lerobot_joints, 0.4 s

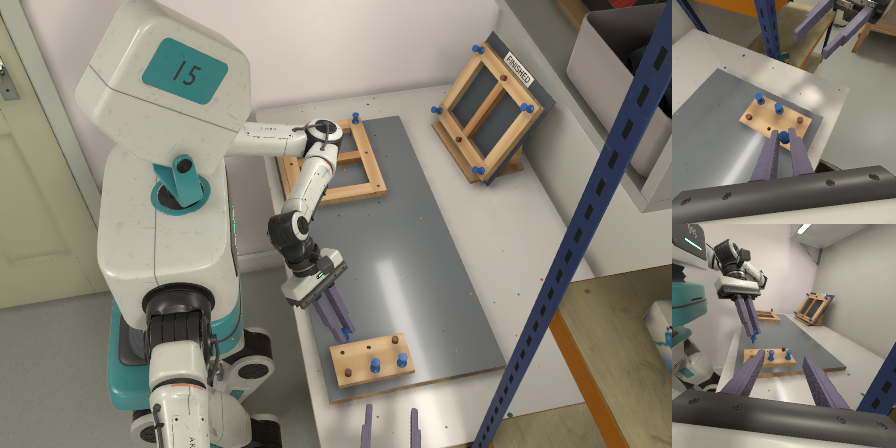R joints -2 91 -29 91 -2 70 -119, 389 -323 128, 25 95 -21, 97 -25 0, 70. L joints 76 8 -85 123 -130 85 63, 336 -123 102, 35 -42 -84, -77 -64 0, 18. Torso joints 320. Base. Camera 213 -773 1230, 10 63 -77, 99 -16 0
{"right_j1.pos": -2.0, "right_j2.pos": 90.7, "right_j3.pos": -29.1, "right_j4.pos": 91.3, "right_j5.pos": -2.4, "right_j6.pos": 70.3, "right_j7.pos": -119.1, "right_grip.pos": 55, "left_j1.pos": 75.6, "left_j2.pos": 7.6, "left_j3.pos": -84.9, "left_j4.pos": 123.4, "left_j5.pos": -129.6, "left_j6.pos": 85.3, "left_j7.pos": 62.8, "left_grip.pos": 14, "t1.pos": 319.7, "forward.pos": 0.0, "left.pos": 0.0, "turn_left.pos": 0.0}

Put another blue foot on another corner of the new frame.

{"right_j1.pos": -2.0, "right_j2.pos": 90.6, "right_j3.pos": -29.0, "right_j4.pos": 91.2, "right_j5.pos": -2.6, "right_j6.pos": 70.3, "right_j7.pos": -119.1, "right_grip.pos": 55, "left_j1.pos": 77.0, "left_j2.pos": 19.8, "left_j3.pos": -81.1, "left_j4.pos": 131.2, "left_j5.pos": -127.4, "left_j6.pos": 90.4, "left_j7.pos": 69.1, "left_grip.pos": 0, "t1.pos": 320.6, "forward.pos": 0.1, "left.pos": 0.0, "turn_left.pos": 0.0}
